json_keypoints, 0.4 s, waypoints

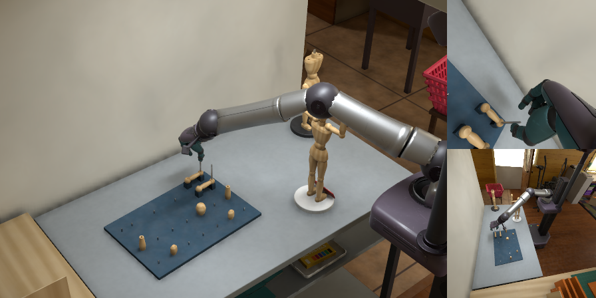R 748 306 129, 5 -27 -96, 98 19 0, 16, tips 15 25 124, 15 69 126, 6 44 74, -10 40 66, -21 39 60. Base. Camera -703 1328 1517, 62 -49 -61, -62 -79 0
{"arm": {"points": [742.0, 338.9, 243.9, 730.3, 302.8, 128.7, 765.9, 309.9, 128.5], "thumb": [14.8, 24.9, 124.3], "index": [15.2, 68.8, 125.6], "middle": [6.4, 43.5, 74.2], "ring": [-10.0, 39.9, 66.1], "little": [-21.0, 38.8, 59.6]}, "base": [0.0, 0.0, 0.000]}

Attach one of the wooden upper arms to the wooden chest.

{"arm": {"points": [738.4, 379.5, 188.1, 729.6, 339.2, 74.0, 764.3, 347.3, 74.0], "thumb": [14.8, 24.3, 124.2], "index": [15.1, 68.5, 125.6], "middle": [6.4, 43.6, 74.4], "ring": [-10.1, 39.8, 65.9], "little": [-20.7, 38.7, 59.7]}, "base": [0.2, 0.0, 0.000]}
